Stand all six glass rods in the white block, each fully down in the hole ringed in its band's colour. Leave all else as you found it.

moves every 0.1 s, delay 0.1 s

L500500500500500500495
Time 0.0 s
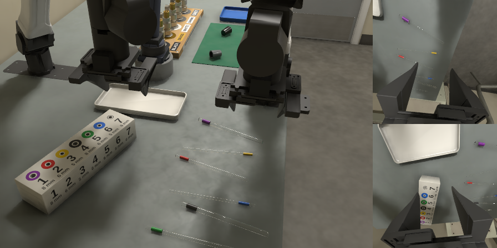C538 R463600400496600504597504477075 L526601383500600502597500475075

R495498501499497499500 L500501501500503499500
R488494503497493498500 L500502503500507498490
R474486507493486497500 L499505506501515497500
R458479511488479495500 L498507509502524495495
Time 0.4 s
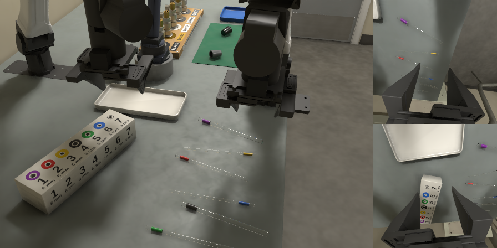C538 R460599400498600501598503483075 L526602384502600502595499469065

R446474514485474493500 L497509510502531494500
R444473517483472493500 L496509510502534493495
R445476519481471493500 L496509510502534493500
R447481521481471494500 L497508511502534493494
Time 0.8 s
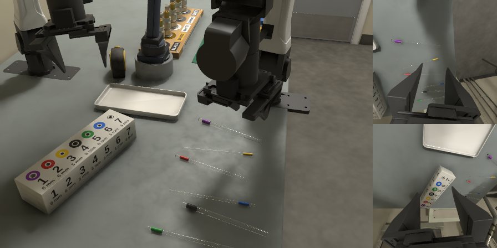C538 R442590406509598481598494517075 L525605387511599503575494434055

R450485521482473495500 L498508512502535492500
R456487520483476495500 L497508512503535492495
R466491518485481496500 L497508512503535492500
R477495514489487498500 L497508511503534493495
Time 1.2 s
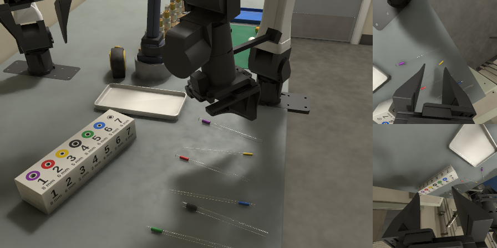C538 R422583414527589463585496552075 L523608392522598499532491406044

R488498508494493499500 L497507510502534493500
R495500504 L496507509502534493495
L496508509502535492500
L496509508503535492500
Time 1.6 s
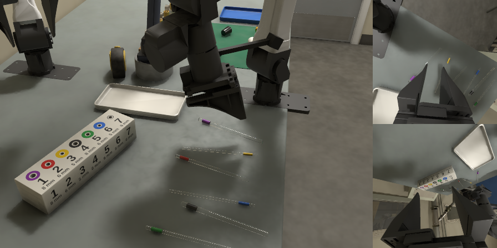C538 R420583416530587460582498558075 L522611396528596491493493400034

R499500500 L497508508503533492500
L497506507502530493500
L498507506501523495500
L499509504501514497500
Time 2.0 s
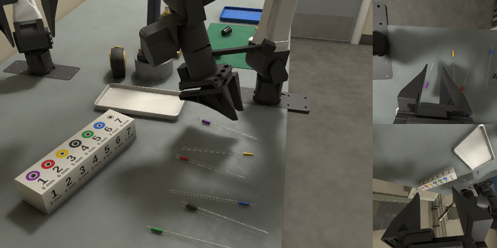C538 R419583416530587460582498557075 L521614399532593481450500413034

L500508502
L500505500500503499500
hold
hold
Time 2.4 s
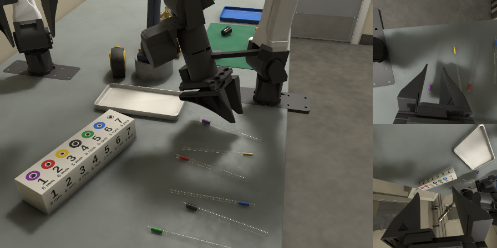C538 R419583416530587460582498557075 L521616400532593480445501416034

L501501500500500500496
L499507500500501500500
L497513500501502500496
L498517500
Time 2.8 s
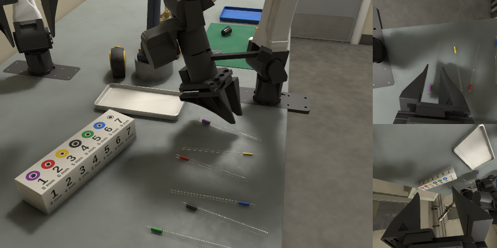C538 R419583416530587460582498557075 L520618400531593480445501416026

L500517500501501500492
L502516500
L501515500
L501513500
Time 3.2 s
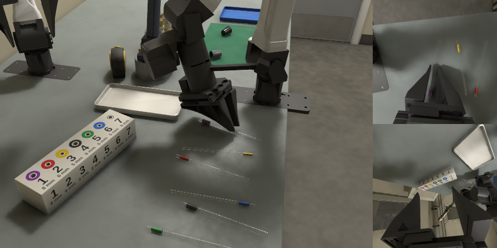C538 R419583416530587460582498557075 L520624399531593480444501417018

L501511500
L501508500
L502508501501500499482
hold
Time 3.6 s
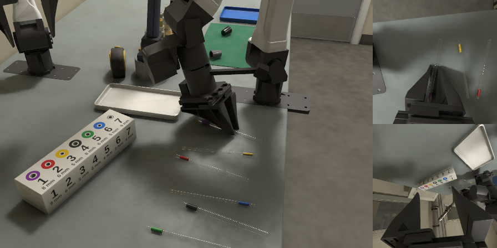C538 R419583416530587460582498557075 L520625400531593481444501417014

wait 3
L501508500
hold
hold
L501498500
L497489500500500502500
L476477500500500511500
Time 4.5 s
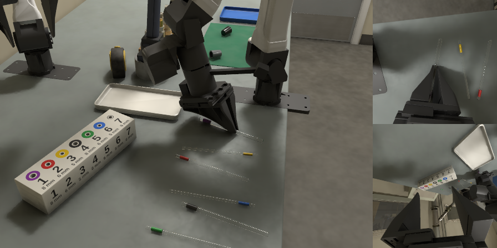C538 R419583416530587460582498557075 L521624400532593481444503417006

L451470498499499522500
L433469495500497530500
L429473492502496532500
L429481487505494532500
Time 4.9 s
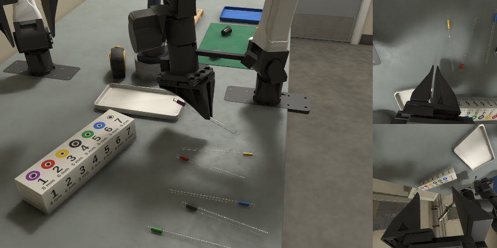C538 R419583416530587460582498557075 L499614399501599483449486415006

L430486482507492532500
L434488477508490532500
L438486476508489531500
L443482472510489531500
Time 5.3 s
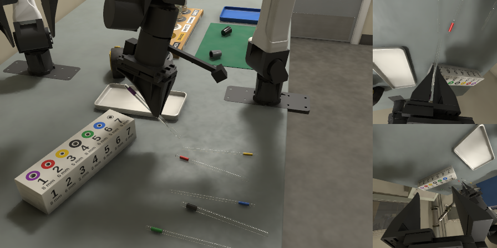C538 R419583416530587460582498557075 L477610393467594491465478409006

L445477467511490531500
L451473458511492529500
L455470452510494527500
L456474448509497525500
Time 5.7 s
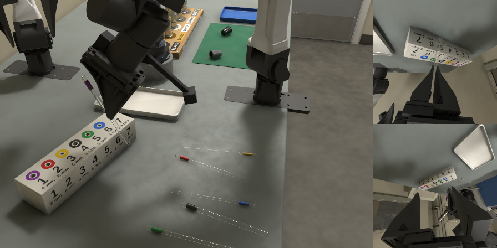C538 R419583416530587460582498557075 L455600378432573498486484402006

L456480448509500523500
L455487454510502523500
L456491461511504522500
L463496472511505519500
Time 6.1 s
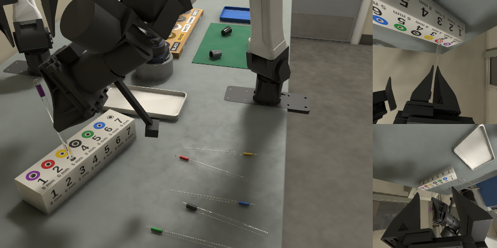C538 R419583416530587460582498557075 L440594363415552506488492401006

L473501482509504514500
L486507492
L493510497502501503500
L498507497
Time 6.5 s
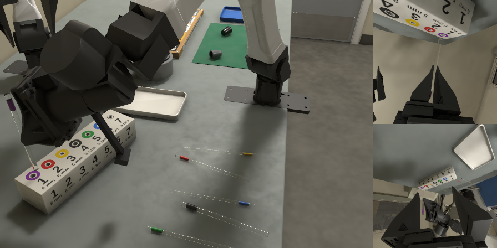C538 R419583416530587460582498557075 L430596358408537515484500401006

hold
hold
L499505501
L498507502
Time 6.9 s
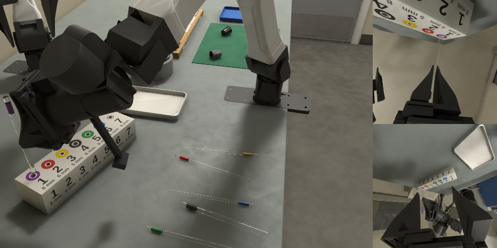C538 R419583416530587460582498557075 L430596358408537515484500401006

L499511500501500501500
L499513500
hold
L501509501
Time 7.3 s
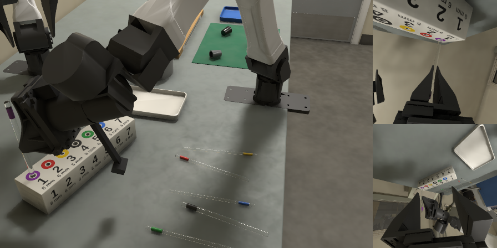C538 R419583416530587460582498557075 L430599357408536515484499401006

hold
hold
L501512500502499499500
L502518498502498499500
L501522499502498499500
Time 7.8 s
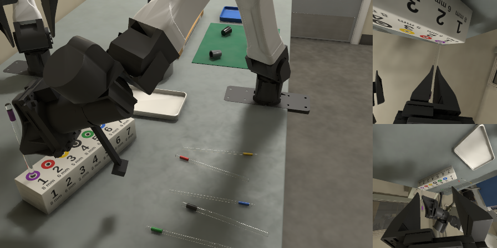C538 R419583416530587460582498557075 L430601357408536514485500401006

L501521499502499499500
L500519499502499498500
L500516499
L502512498
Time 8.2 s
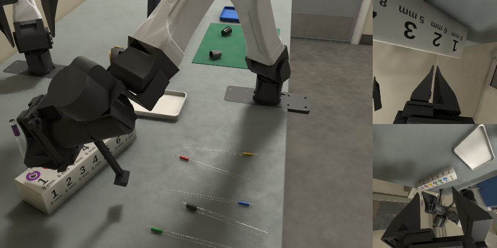C538 R419583416530587460582498557075 L430606357408536514486501401006

hold
hold
hold
L500505500501500499511
L501500500500500500500
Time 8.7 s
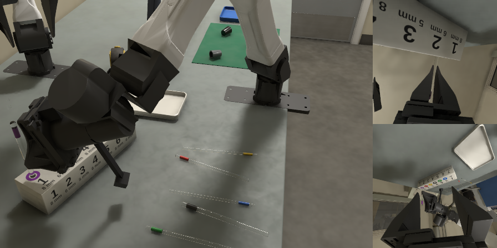C538 R419583416530587460582498557075 L430607357408536514486501401006

L510498497
L519496498500499498500
L532496502496496491500
L541496507492493484500
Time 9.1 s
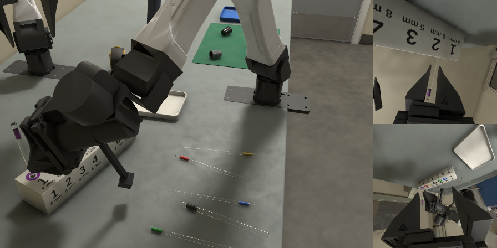C538 R419583416530587460582498557075 L433607356408537513486502401017

L547502513489492477500
L552509514488492472504
L551517518489495469500
L550520521490498468503
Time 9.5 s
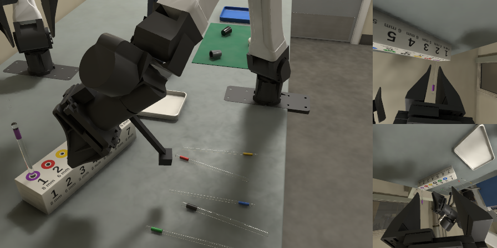C538 R419583416530587460582498557075 L449608359421561499495491401021

L551519521491501468500
L553515520492504468503
L553510517494506469500
L553507514495507469504
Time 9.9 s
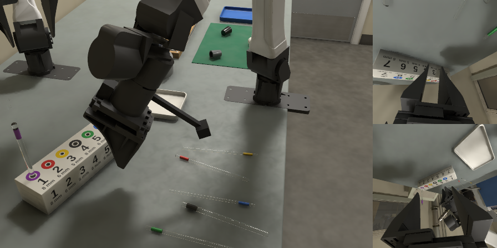C538 R419583416530587460582498557075 L469615366452587489489482402027

L553504510496508469500
L552503507497509468503
L551502506498509468500
L549502506500509468500
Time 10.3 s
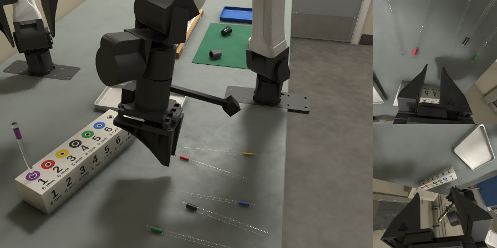C538 R419583416530587460582498557075 L491617370494599486469485406034

L543502505501509471500
L536501503502508475500
L525504502502506482500
L514506502501504490500
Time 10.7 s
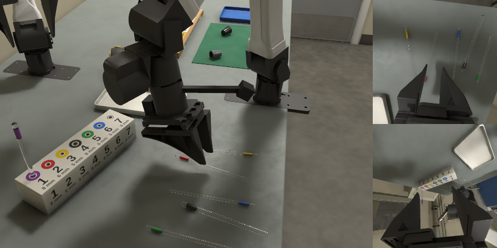C538 R419583416530587460582498557075 L505618371525596485457497410034

L506506502
L503504501
hold
hold
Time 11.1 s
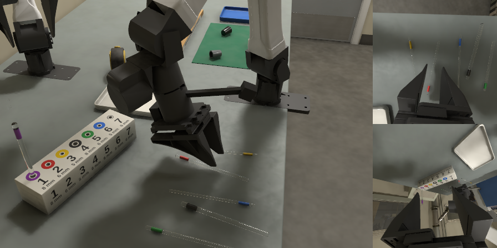C538 R419583416530587460582498557075 L509619371532593485455501411034

L500508500501502498492
L500514500501502498484
L501517501
L501514501500501499500
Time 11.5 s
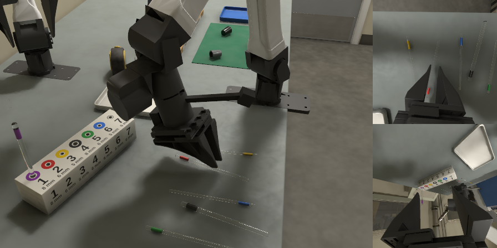C538 R419583416530587460582498557075 L509623372533593485454502411018

L500512500
L500510500
hold
L501505501
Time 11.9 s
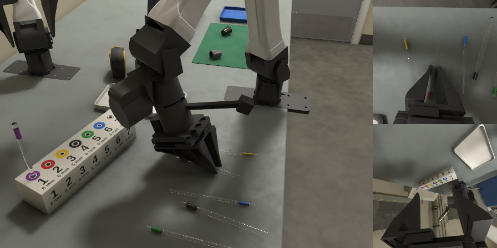C538 R419583416530587460582498557075 L508625372533593484453502412018

L501505501500501499482
hold
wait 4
L500496501
L495487500500500503500
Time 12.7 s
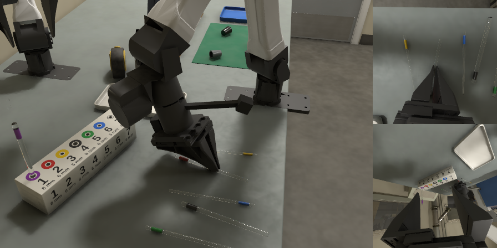C538 R419583416530587460582498557075 L508625371533593483453501412004

L476475497500497513500
L457467494500495524500
L449468493501494531500
L451474496503495533500
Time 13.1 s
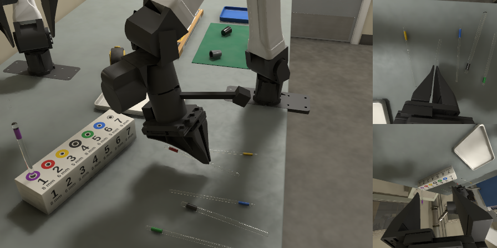C538 R419583416530587460582498557075 L501618371521597486456496410004

L453481498505495534500
L454483496506495534500
L449481494506495534500
L444476492506495534500
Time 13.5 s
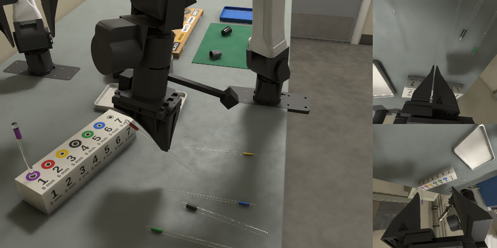C538 R419583416530587460582498557075 L483611370479597493467486407004

L440472490507495534500
L440469488509495534500
L441469487511497534500
L444472489512498532500
